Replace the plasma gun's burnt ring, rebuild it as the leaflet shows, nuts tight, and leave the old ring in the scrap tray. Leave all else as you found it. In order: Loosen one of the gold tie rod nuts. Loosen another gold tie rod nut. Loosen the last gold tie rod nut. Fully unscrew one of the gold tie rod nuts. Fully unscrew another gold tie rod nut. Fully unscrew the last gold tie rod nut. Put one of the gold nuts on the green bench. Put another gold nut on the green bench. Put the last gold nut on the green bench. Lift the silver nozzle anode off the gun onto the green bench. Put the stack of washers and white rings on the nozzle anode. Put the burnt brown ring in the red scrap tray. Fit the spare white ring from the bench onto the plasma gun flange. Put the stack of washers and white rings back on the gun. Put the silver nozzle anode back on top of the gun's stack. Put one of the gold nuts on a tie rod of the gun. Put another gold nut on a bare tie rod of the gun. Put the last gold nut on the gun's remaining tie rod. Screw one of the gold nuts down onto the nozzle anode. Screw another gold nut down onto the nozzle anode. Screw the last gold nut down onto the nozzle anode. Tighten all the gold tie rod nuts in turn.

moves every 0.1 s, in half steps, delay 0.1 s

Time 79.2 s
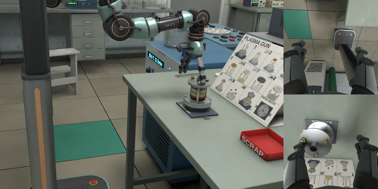C522 R560605571500600500467500594126t500426646i512574647m488574646e485553546 L462583680500600500531500405126t500575645i512426647m488426647e386545684

R576500466499610502500t500507502
R548500432500614500500t500504501
R500502445503610499500t500501500
R474502471503590499500t500497499
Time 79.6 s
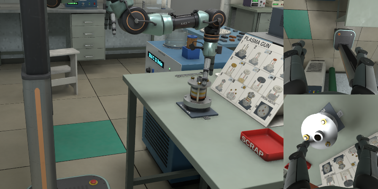C522 R571605563499600500547501588126t500431648i512574647m488574646e494549541 L463584681499600500531500405126t500575645i512426647m488426647e385545684

R475500491503546499500t500497499
Rt500496499
Rt500495498
R500500500
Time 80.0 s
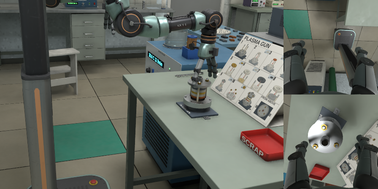C522 R568605562500600501564499577126t500427646i512574647m488574646e491550539 L462583680500600500531500405126t500575645i512426647m488426647e385545684

hold
hold
R496498494
R496498494
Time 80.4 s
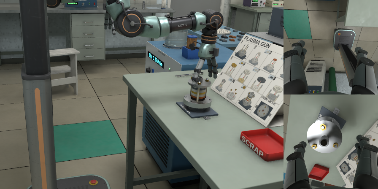C522 R568606562500600501564499577126t500425645i512574647m488574646e491550539 L462583680500600500531500405126t500575645i512426647m488426647e386545684

R497498497
hold
hold
R504498502500508500500
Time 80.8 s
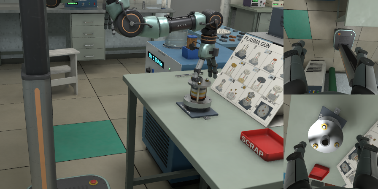C522 R568606561500600501564499577126t500425645i512574647m488574646e491550539 L462583680500600500531500405126t500575645i512426647m488426647e385545684

R526498511500546500500
R550498516500588500500
R556498477500608500500
R545500439500596500500
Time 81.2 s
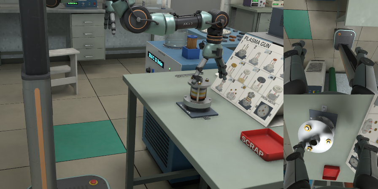C522 R576606561500600500594500533126t500424645i512574647m488574646e500545541 L462583681500600500531500405126t500575645i512426647m488426647e385545684

R518498460500528500500
R491496511501450498500t500503502
R477496531499412497500t500506503
R473498536499402497500t500507503
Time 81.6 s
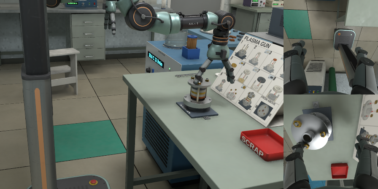C522 R577606559499600501593501537126t500421644i512574647m488574646e501544539 L462583680500600500531500405126t500575645i512426647m488426647e385545684

R470500533501402498500t500507503
R467500529501402498500t500507503
R462498527501404498500t500507503
R456498524502404501500t500508503
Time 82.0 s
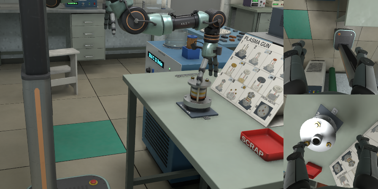C522 R569605566500600500539500592126t500423645i512574647m488574646e493549544 L462583680500600500531500405126t500575645i512426647m488426647e386545684

R450500519502402501500t500508503
R448498514501404498500
R441500509502404501500
R447500505502418501500t500507503
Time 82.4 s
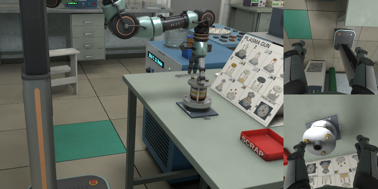C522 R559605568500600500469500595126t500423645i512574647m488574646e483553544 L462583680500600500531500405126t500575645i512426647m488426647e386545684

R503500519502490501500t500508503
R558500526502566501500t500509504
R576498488501604503500
R562500440502610501500
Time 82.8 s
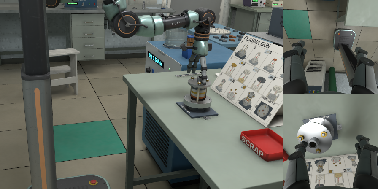C522 R567605570500600500498500600126t500430648i512574647m488574646e491550546 L462583681500600500531500405126t500575645i512426647m488426647e386545684

R521502435500614500500t500502500
R487502461503614499500t500499499
R502500496503610499500t500497499
R538496513501610498500t500497499
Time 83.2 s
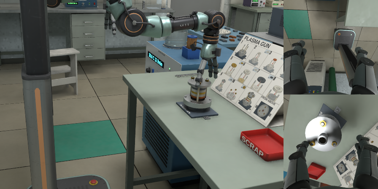C522 R570606561499600500566500575126t500430647i512574647m488574646e493549540 L463583680500600500531500405126t500575645i512426647m488426647e385545684

R553498484500610500500t500498499
R546502446500598500500
R521500463501530498500
R492498507501452498500
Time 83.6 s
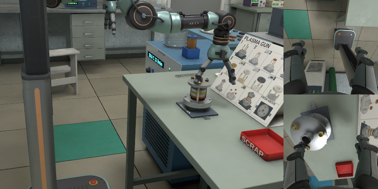C522 R579606558499600501599501517126t500422644i512574647m488574646e502544539 L463584681500600500531500405126t500575645i512426647m488426647e386545684

R477496527499412497500
R473496532502404496500t500506503
R471498531501402498500t500506503
R467500529500402500500t500506503
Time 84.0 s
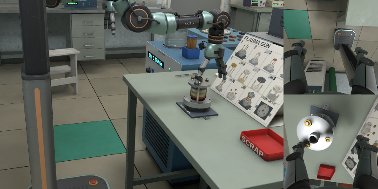C522 R573605564499600500568500573126t500422644i512574647m488574646e497547542 L462583680500600500531500405126t500575645i512426647m488426647e385545684

R464500527501402498500t500507503
R459498523501404498500
R452498520501404498500t500508503
R445498515502402501500
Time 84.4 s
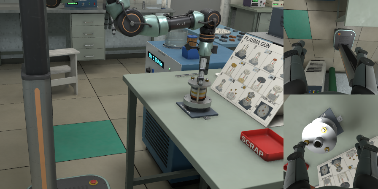C522 R565606568500600500504500600126t500423645i512574647m488574646e488551545 L462583680500600500531500405126t500575645i512426647m488426647e386545684

R442498507502404501500t500508503
R448500503502418501500
R501500518502490501500t500509503
R558500526502566501500
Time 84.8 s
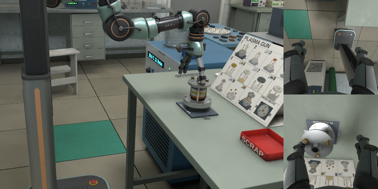C522 R558606569500600500461500592126t500424645i512574647m488574646e483554545 L462583680500600500531500405126t500575645i512426647m488426647e386545684

R577500489500604500500
R562500440500610500500
R520502437502612501500t500502501
R485500465503610499500t500499500
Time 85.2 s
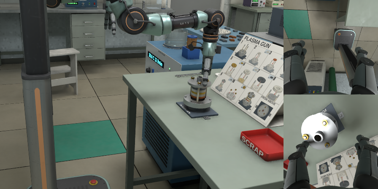C522 R571606563499600499539501592126t500431647i512574647m488574646e494549541 L463584681499600500531500405126t500575645i512426647m488426647e385545684

R502498496503612499500t500498500
R538496513501614498500t500497499
R554498483500612500500t500499500
R549502445500598500500
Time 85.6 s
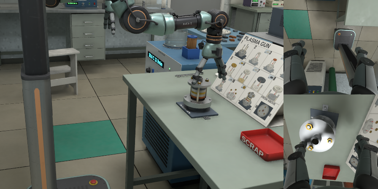C522 R574605562500600500591500542126t500426646i512574647m488574646e497547542 L462583680500600500531500405126t500575645i512426647m488426647e385544684

R521500463501526498500t500501500
R493498510502450496500t500502501
R479496528499412497500t500506502
R473496532499404497500t500507503
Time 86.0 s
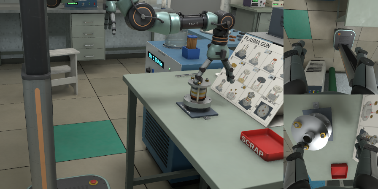C522 R576606561499600500589501546126t500421644i512574647m488574646e500545541 L462583680500600500531500405126t500575645i512426647m488426647e385545684

R471498531501402498500t500507503
R467500529501400498500t500507503
R464500527501400498500
R458498525500402500500t500508503
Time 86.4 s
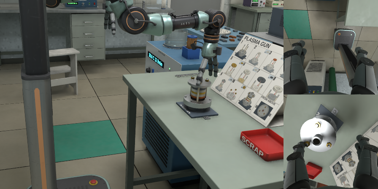C522 R569606566500600500539500592126t500423645i512574647m488574646e493549544 L462583680500600500531500405126t500575645i512426647m488426647e386545684

R452498520502402501500
R445498515503402499500t500508503
R439498508503402499500t500508503
R447498505502418501500
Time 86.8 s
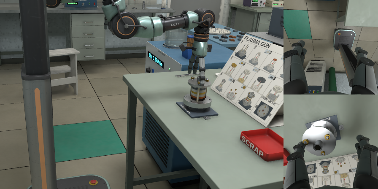C522 R560606568500600500478500597126t500423645i512574647m488574646e486552544 L462583680500600500531500405126t500575645i512426647m488426647e386545684

R503500519501492503500
R558500526501566503500t500509503
R576498488500602500500t500508503
R562500440500610500500
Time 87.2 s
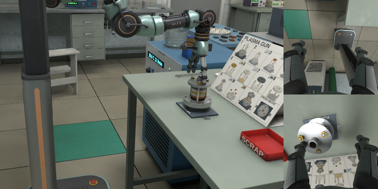C522 R567605570500600500498500600126t500430647i512574647m488574646e492550546 L462583681500600500531500405126t500575645i512426647m488426647e386545684

R520502437503612499500t500502501
R486502463503610499500t500499500
R501500498501612498500t500498499
R537496515501612498500t500497499
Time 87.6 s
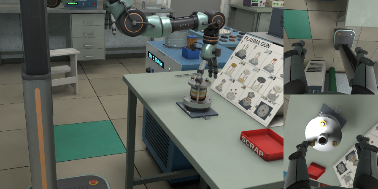C522 R570606561500600500574500568126t500428647i512574647m488574646e494549541 L462583680500600500531500405126t500575645i512426647m488426647e385544684

R553496484500610500500t500499500
R547500444500598500500
R521500463501528498500
R495498506501456498500t500502501
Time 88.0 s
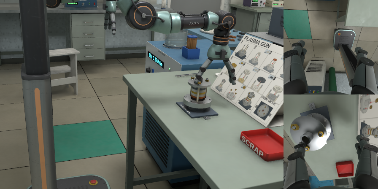C522 R579606557499600500599501513126t500423645i512574647m488574646e502544539 L462584681500600499531500405126t500575645i512426647m488426647e386545684

R488498512501450498500
Rt500506502
R503498497
Rt500506502
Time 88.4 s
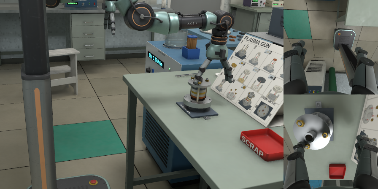C522 R577606559499600501593501536126t500422644i512574647m488574646e501544540 L462583680500600500531500405126t500575645i512426647m488426647e386545684

Rt500507502
R502496501499488497500t500508503
R492496514500456496500t500509504
R479496528502422496500t500510504
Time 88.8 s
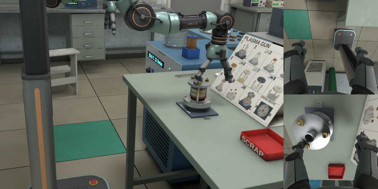C522 R576606560499600500588501547126t500422644i512574647m488574646e500545541 L462583680500600500531500405126t500575645i512426647m488426647e386545684

R470498533501406498500
R468498532500402500500t500510504
R463498529501402498500
R457498527503404499500t500509504
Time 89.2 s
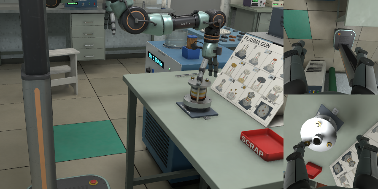C522 R570606565499600500546501589126t500424645i512574647m488574646e495548543 L462583680500600500531500405126t500575645i512426647m488426647e386545684

R450498524502404501500
R447500516503406499500
R439500508503404499500
R446500504502418501500
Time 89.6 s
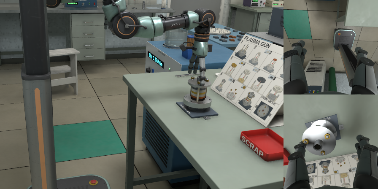C522 R560605568501600500470500595126t500425646i512574647m488574646e484553544 L462583680500600500531500405126t500575645i512426647m488426647e386545684

R499500517501490503500
R557500525501568503500
R576500488502604501500
R564502441500612500500t500505501
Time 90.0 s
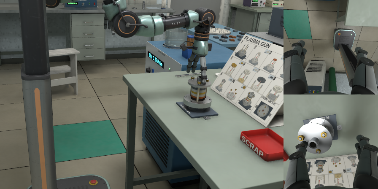C522 R565605571500600500487500599126t500429647i512574647m488574646e488551547 L462583680500600500531500405126t500575645i512426647m488426647e385545684

R521502435500614500500t500501500
R487502461503614499500t500498499
R502502496503610499500t500496499
R538498513501610498500t500496498
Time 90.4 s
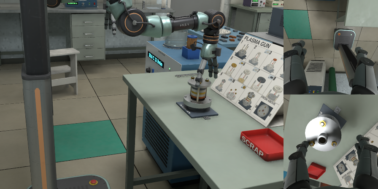C522 R571606561499600500573501568126t500428647i512574647m488574646e494549541 L462583680500600500531500405126t500575645i512426647m488426647e385544684

R554496483501610498500t500498499
R545500443500598500500
R519500462501530498500
R491498509501450498500
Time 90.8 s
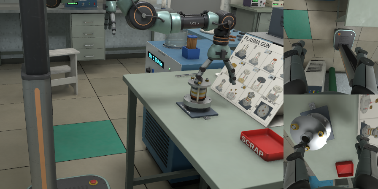C522 R579606557499600500599501513126t500423644i512574647m488574646e502544539 L462584681500600499531500405126t500575645i512426647m488426647e386545684

R476496529501412498500
R473496532502404496500
R470498533501400498500t500506503
R466500531500404500500t500506503
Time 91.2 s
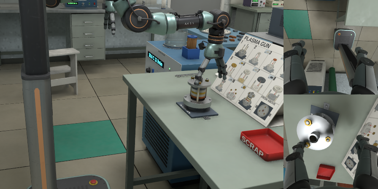C522 R573605563500600500568500574126t500423644i512574647m488574646e497547542 L462583680500600500531500405126t500575645i512426647m488426647e386545684

R461500529501404498500t500506503
R456498524501404498500
R449498521500404500500
R445498515500404500500t500506502
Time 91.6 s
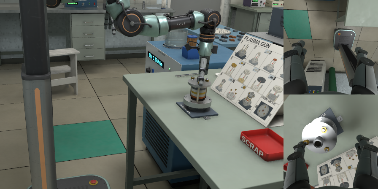C522 R565605568500600500504500600126t500423645i512574647m488574646e489551545 L462583680500600500531500405126t500575645i512426647m488426647e386545684

R440500506502404501500t500507502
R443500501502410501500
R470498504502444501500t500507503
R496498509t500507503
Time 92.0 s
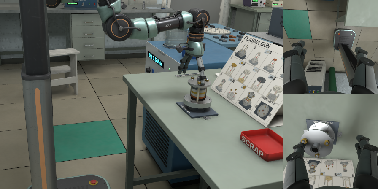C522 R556605568500600500448500585126t500425645i512574647m488574646e480555544 L462583680500600500531500405126t500575645i512426647m488426647e386545684

R505498509
hold
hold
Rt500502501
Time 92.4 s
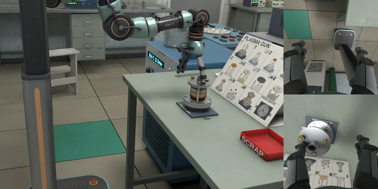C522 R557605570500600500447500585126t500428647i512574647m488574646e482554545 L462583681500600500531500405126t500575645i512426647m488426647e386545684

R498498499t500501501
R498486499t500501500
R500474500t500500499
R506468507t500498499
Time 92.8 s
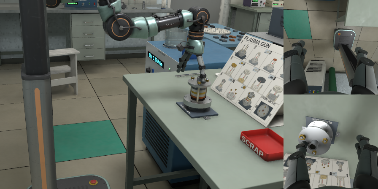C522 R557603570500600500447500585126t500429647i512574647m488574646e482554545 L462583680500600500531500405126t500575645i512426647m488426647e386545684

R511472514t500496499
R514494517t500497499
R513518515
R507528508
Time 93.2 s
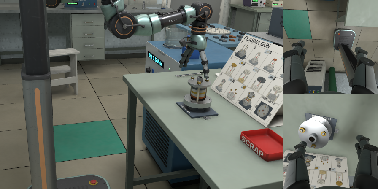C522 R560602573500600501447499585126t500425646i512574647m488574646e485552548 L462583680500600500531500405126t500575645i512426647m488426647e386545684

R501526503
R499516508
R500504515500496500500
R499500508500482500500
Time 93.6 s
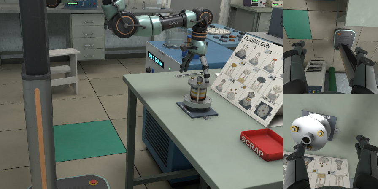C522 R561605575500600500447500585126t500424645i512574647m488574646e485552549 L462583680500600500531500405126t500575645i512426647m488426647e385545684

R495500491500466500500
R493498486501460498500
R492498488503458499500t500503502
R490498489502456501500t500504502
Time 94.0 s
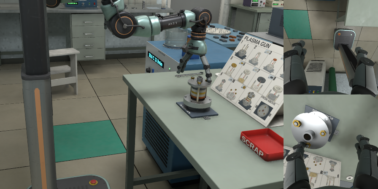C522 R559605573500600500426500567126t500422644i512574647m488574646e484553548 L462583680500600500531500405126t500575645i512426647m488426647e386545684

R487498490500456500500
R483500490500456500500t500505502
R479500488500456500500t500505502
R476498485502456501500t500506502
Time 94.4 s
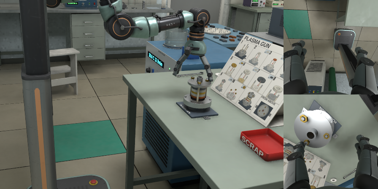C522 R557605571501600500408501540126t500422644i512574647m488574646e481554546 L462583680500600500531500405126t500575645i512426647m488426647e386545684

R473500481501458503500t500507503
R476500476499458502500t500508503
R476502471499458502500t500509504
R477502463499458502500t500510504
